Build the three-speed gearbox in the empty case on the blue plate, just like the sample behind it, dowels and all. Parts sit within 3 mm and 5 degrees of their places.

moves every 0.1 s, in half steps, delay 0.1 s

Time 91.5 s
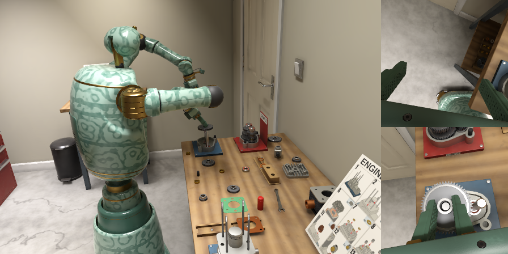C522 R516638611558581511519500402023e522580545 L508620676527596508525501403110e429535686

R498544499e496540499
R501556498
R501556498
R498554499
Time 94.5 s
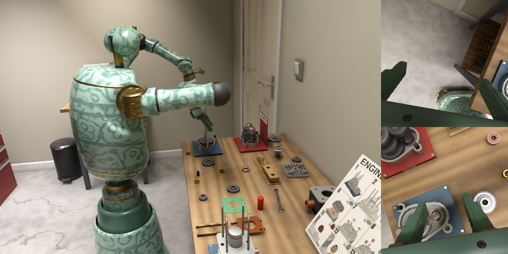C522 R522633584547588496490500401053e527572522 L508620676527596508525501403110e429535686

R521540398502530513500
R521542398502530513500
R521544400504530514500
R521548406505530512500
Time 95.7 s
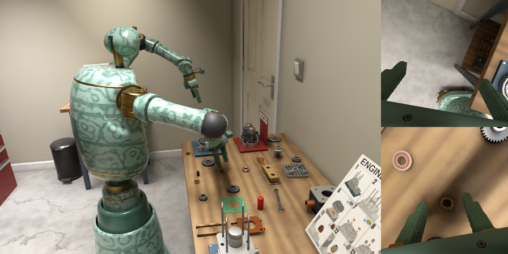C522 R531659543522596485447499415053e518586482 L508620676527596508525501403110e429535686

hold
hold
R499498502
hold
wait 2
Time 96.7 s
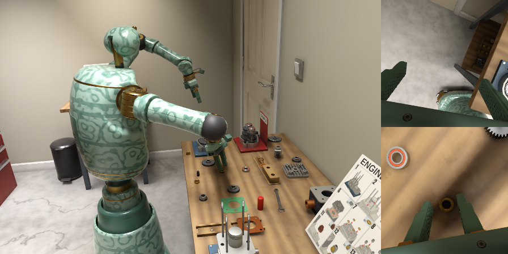C522 R530664544523596485447500415037e518589483 L508620676527596508525501403110e429535686

R500516500
hold
hold
R498500499501500498463
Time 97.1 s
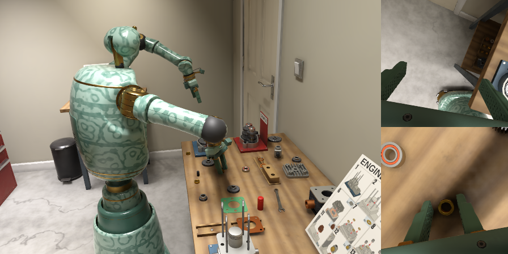C522 R530668544523596485447500415037e518591484 L508620676527596508525501403110e429535686

hold
hold
hold
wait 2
R500470500500498500500
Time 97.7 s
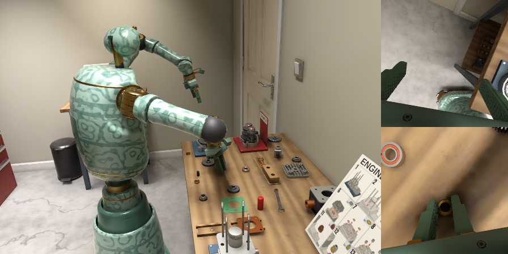C522 R530668544524596485447501415022e518591484 L508620676527596508525501403110e429535686

R499442502500494500500
R497424518500488500500
R492422537499480502500
R490428566499472502500
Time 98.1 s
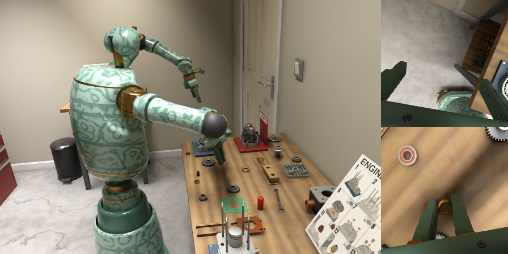C522 R530656546525596487452501412022e519586483 L507620676527596508525501403110e429535686

R486436586500468500500
R482446597500466500500
R480450603500464500500
R480456603500462500500
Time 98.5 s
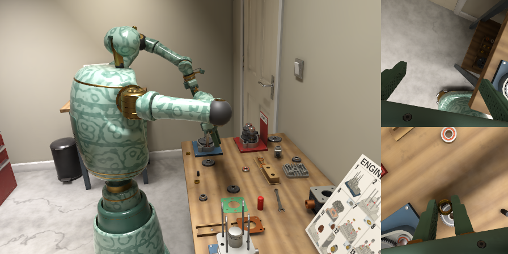C522 R527643565527596493475500403022e524580496 L508620676527596508525501403110e429535686

R480458603500462500500
R480460605502464501500
R480462605502464501500
R480466605503462499500
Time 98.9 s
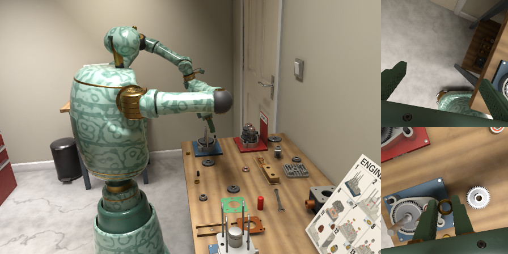C522 R523634587527596500502500400022e527576515 L508620676527596508525501403110e429535686

R479472602501464498500
R483486589501468498500
R486500571502474501500
R493522544502482501500
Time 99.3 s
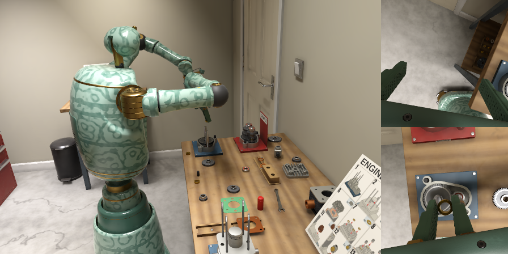C522 R519630607527596507527500404022e526575533 L507620676527596508525501403110e429535686

R498536520503488499500
R498528506503494499500
R498510499
R501500498500500500500
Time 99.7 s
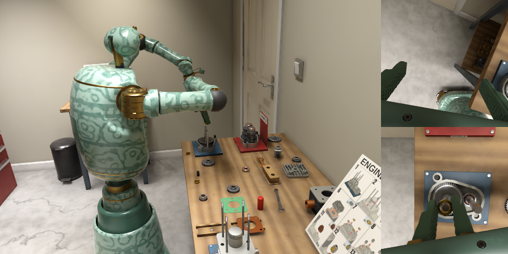C522 R518635612526596510534501406022e524581537 L508620676527596508525501403110e429535686

R501500498
R498500499
R492506500
R485510500
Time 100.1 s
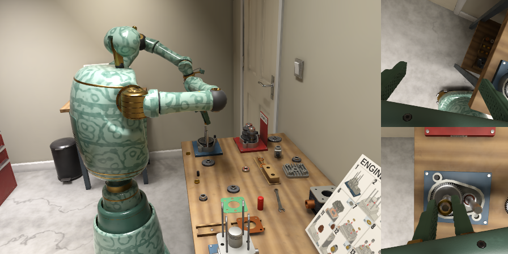C522 R518635612526596510534501406022e524581537 L508620676527596508525501403110e429535686

R490512499
R496514499
R498514499
R498512499
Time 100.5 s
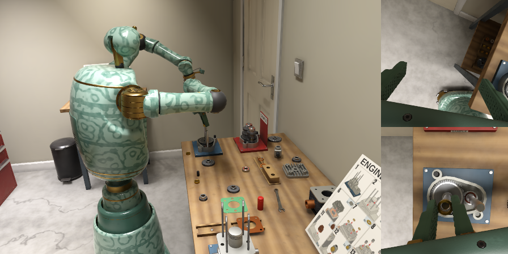C522 R516638612526596510534500406022e524583538 L508620676527596508525501403110e429535686

R500510500498500499500
R500510500
R498506499
R498502499
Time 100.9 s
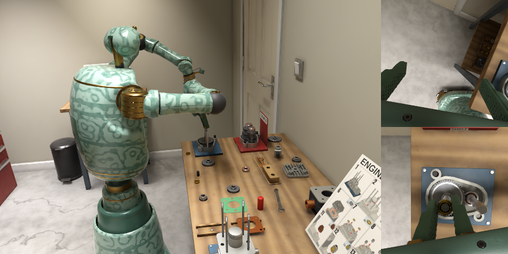C522 R516641612526596509534500406022e524584538 L508620676527596508525501403110e429535686

hold
hold
R500524500
R498550499e492544498
R498562499
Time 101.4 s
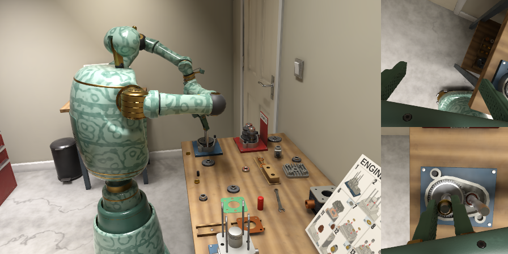C522 R516644612526596509534499406022e524586538 L507620676527596508525501403110e429535686

R500560500
R498548499
R499530497
R499514497
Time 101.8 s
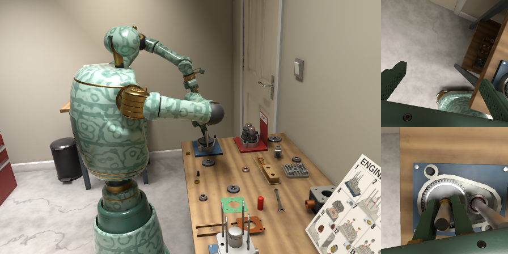C522 R516656612526596509534500406022e522595538 L508620676527596508525501403110e429535686

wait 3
R500502500500500500510
R500502500500500500508
hold
hold
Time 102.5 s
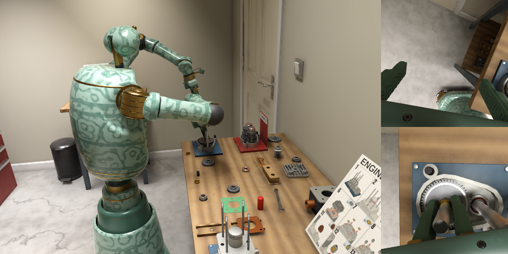C522 R516656612526596510534500406022e521596537 L507620676527596508525501403110e429535686

hold
R498500499
R499484497
R498460499
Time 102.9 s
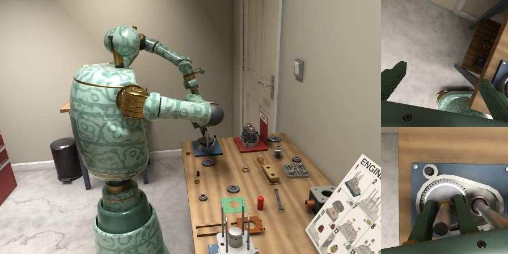C522 R516657612526596510534500406030e521596537 L508620676527596508525501403110e429535686

R500436500
R498422499
R499420497
R501428496
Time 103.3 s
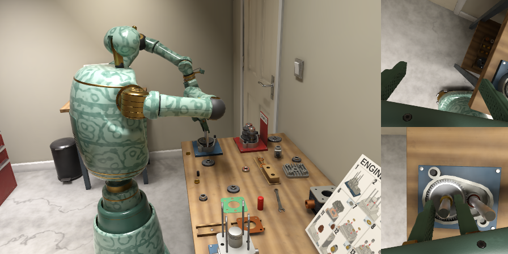C522 R516645612527596510534500406030e523588538 L508620676527596508525501403110e429535686

R508440482499502502500
R518450455499506502500
R528458431500508500500
R534464416498508499500
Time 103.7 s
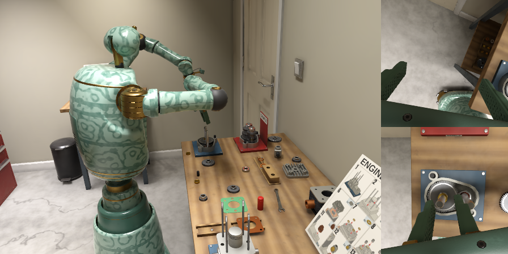C522 R518632607526596509532500405030e525579533 L508620677527596508525500403110e429535686

R537464409498508499500
R537466409499508502500
R534472416499508502500
R528478431498508499500
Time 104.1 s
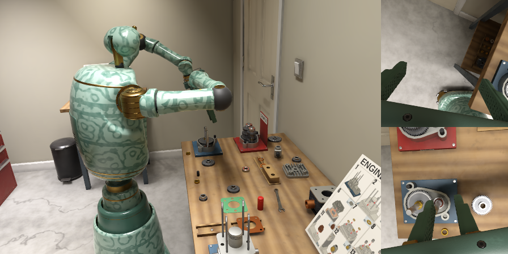C522 R525624589527596508527500404030e527573515 L508620676527596508525500403110e429535686

R518486457
R508492482
hold
R498500499
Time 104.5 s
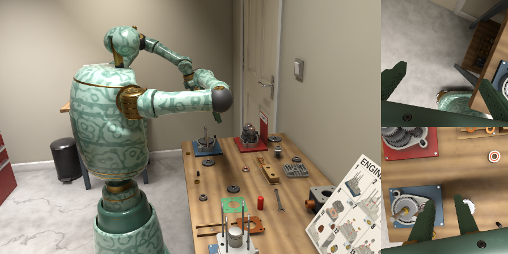C522 R530621579527596506524500403030e526571505 L508620676527596508525501403110e429535686

hold
B500501498
B499502494
B498505487
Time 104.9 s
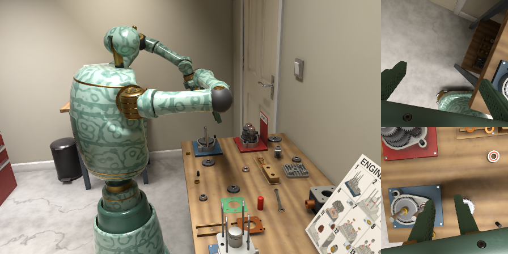C522 R530621579527596506523500403030e526571505 L508620676527596508525501403110e429535686

B497508479
B497511472
B496514465
B495517458
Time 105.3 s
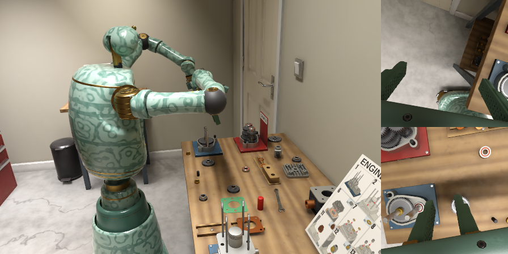C522 R528621573527596504516500401030e520571500 L513620672528596506518501402110e434535687

B494519452
B493522446
B493524441
B493526435
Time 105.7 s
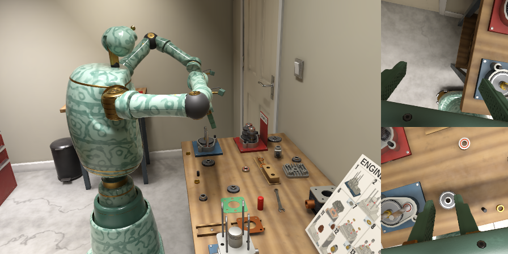C522 R522621562528596500502500400030e505571491 L522620662528596502503501400110e446535688

B492527432
B492529427
R498498499 B492531423
B491533420
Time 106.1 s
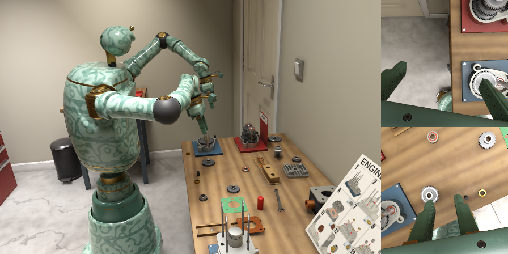C522 R512621548527596494481500402030e481571482 L532620645528596496482501402110e463535687

B491533418
B491534416
B491534415
B490535413
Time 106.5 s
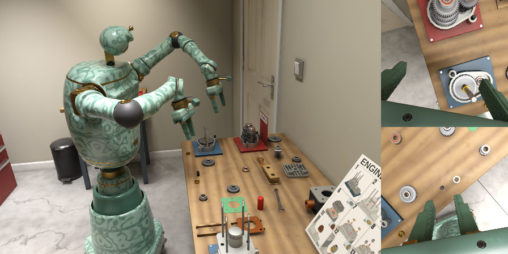C522 R496621534525596488457500409030e451571478 L539620624526596489459501409110e482535682

B491534414
B491534416
B491534416
B491533419
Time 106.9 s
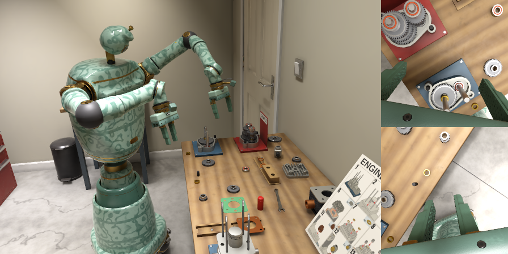C522 R476621525521596482436500423030e418571482 L541620600522596483437501422110e500535670

B491532421
B492531424
B492529428
B492527432
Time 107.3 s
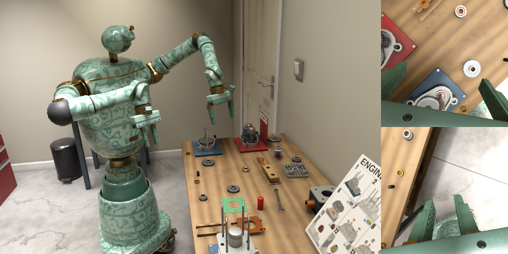C522 R457621521516596478420500440030e390571493 L537620579518596478421501439110e514535657

B493525437
B493524441
B494521447
B494519453
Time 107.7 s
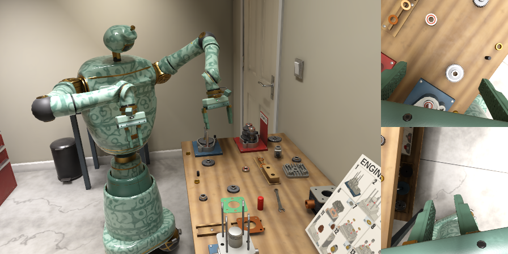C522 R441621521512596475410500456030e370571506 L531620564513596475411501454110e523535644

B495516460
B496513467
B497510473
B497508481
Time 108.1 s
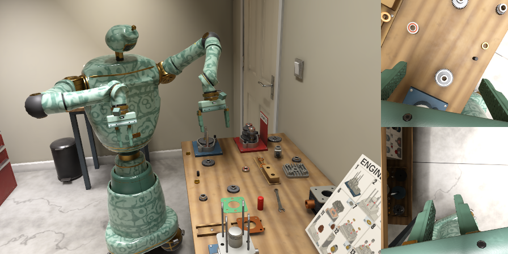C522 R432621522509596474406500466030e358571517 L526620555511596474406501465110e527535634

B498505488
hold
hold
hold
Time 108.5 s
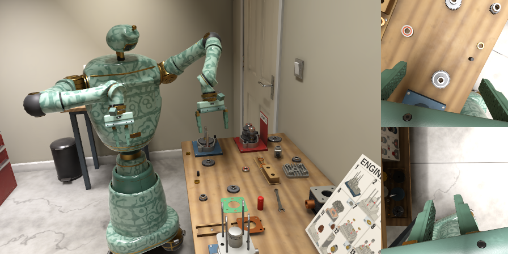C522 R429621523508596473405500469030e355571520 L525620552510596473405501467110e528535631

L519488519498500499469e516506530
L542478540494498498500
L559470558490496497500
L570464566490496497500
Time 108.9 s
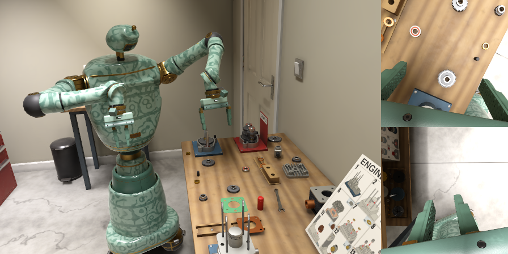C522 R430621523508596474405500469030e355571520 L530617558511595471406500467110e531536637

L573462569490498497500
L577462570491498495500
L579464571491496495500
L578464573491496495500
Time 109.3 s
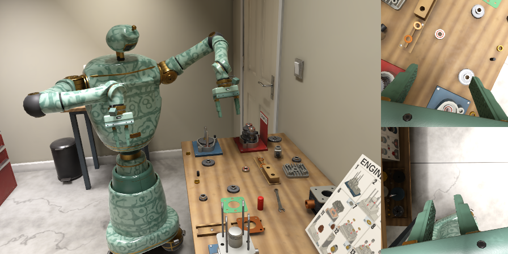C522 R429621523508596474405500469030e355571520 L546609573514592464406500465079e535537659

L578464573491496495500
L579466571491496495500e502552587
L579468571491496495500
L578470573491496495500
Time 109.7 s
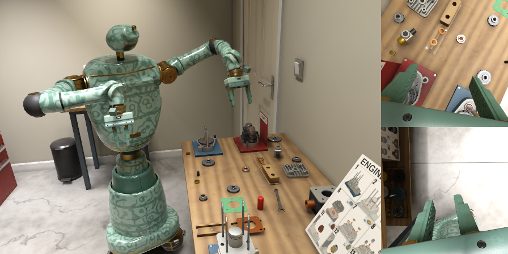C522 R429621523508596474405500469030e355571520 L562602588517589457407500462079e536546680

L580472573491496495500
L580474573491496495500e487538548
L580480573493496496500
L581482576494496494500
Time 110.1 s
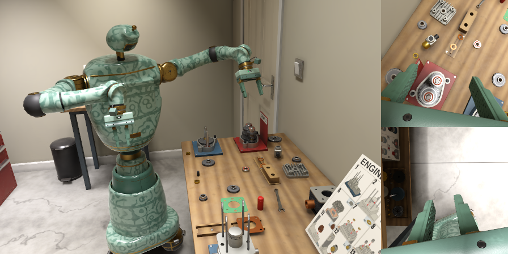C522 R430621523508596474405500469030e355571520 L579597604520585451408499460079e534559693

L583490576492494493500
L581500576491494495500
L580516573491496495500
L575534569491496495500
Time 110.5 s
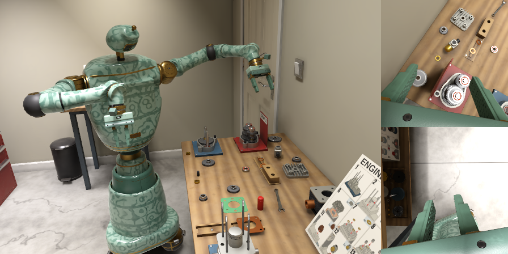C522 R429621523508596474405500469030e355571520 L595596620525581447409500458079e530557699

L561558559491496495500
L549578545493496496500
L534594532495496496500
L521602519495496496500
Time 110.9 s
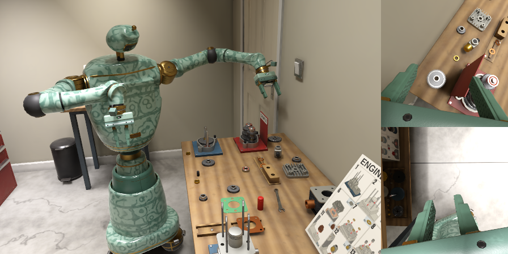C522 R429621523508596474405500469030e355571520 L608610631528577442410500456079e530561700

L513606512495496496500
L506608506493496496500
L503606503
L501604503494498498500
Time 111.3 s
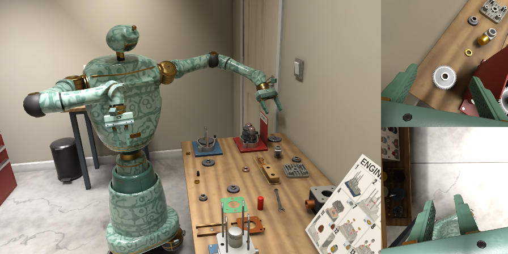C522 R429621523508596474405500469030e355571520 L610633633531573440411500454079e532568699

L499588502494498498500
L499564502
L499534502498498499500
hold
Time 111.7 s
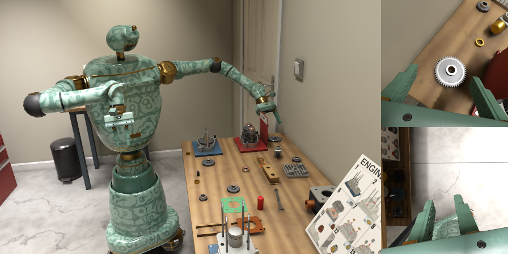C522 R430621523508596474405500469030e355571520 L611650634533571438412500453079e535575694

hold
hold
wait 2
L499496497
L498494493
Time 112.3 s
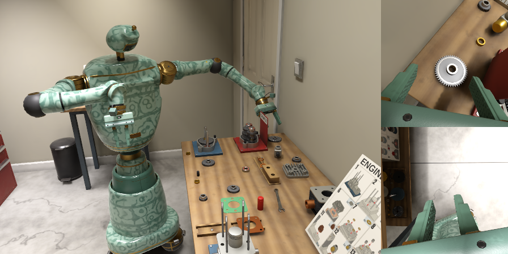C522 R429621523508596474405500469030e355571520 L611651634533571438412500453079e535576694

L497494495
hold
hold
L512512483
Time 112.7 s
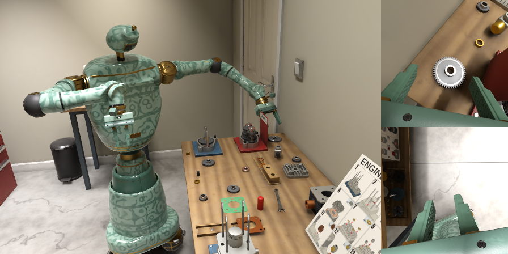C522 R429621523508596474405500469030e355571520 L610650633533571438412500453079e535575694

L523524467
L525534466
L520536475
L510534488
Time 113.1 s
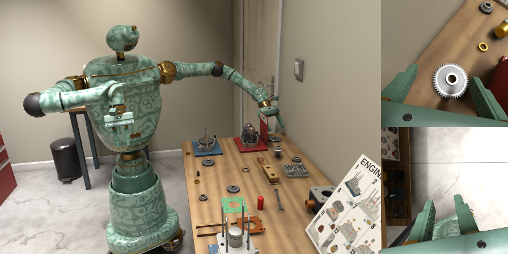C522 R430621523508596474405500469030e355571520 L614654628533571438412500453079e538581688

L503532497
L499528502
L499522502
L499512502
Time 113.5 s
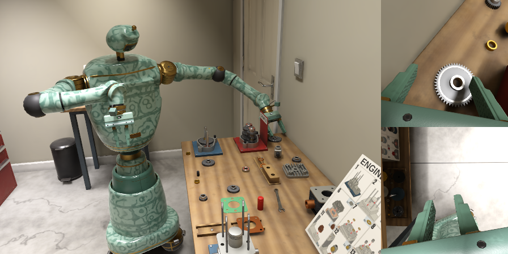C522 R429621523508596474405500469030e355571520 L616661626533571438412500453079e539587684

hold
hold
L500498500500500500460
L500498500500500500460
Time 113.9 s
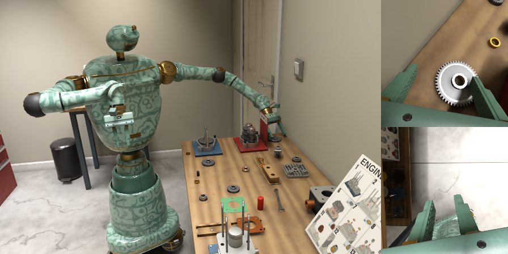C522 R429621523508596474405500469030e355571520 L616663626533571438412500453079e539588683

L500498500500500500460
L500498500500500500460
hold
L499502497
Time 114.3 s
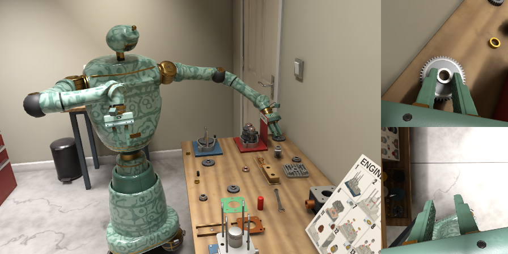C522 R429621523508596474405500469030e355571520 L616663627533571438412500453007e539587683

hold
hold
hold
L499498502500500500540
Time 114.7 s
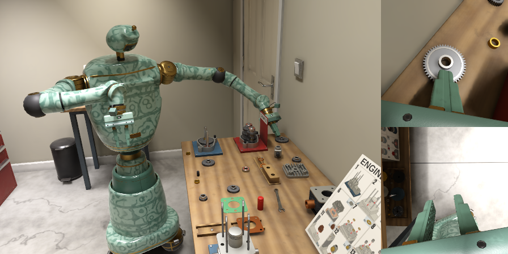C522 R429621523508596474405500469030e355571520 L616663626533571438412500453000e539588683

L500500500500500500540
L500500500500500500540
L500498500500500500539
hold
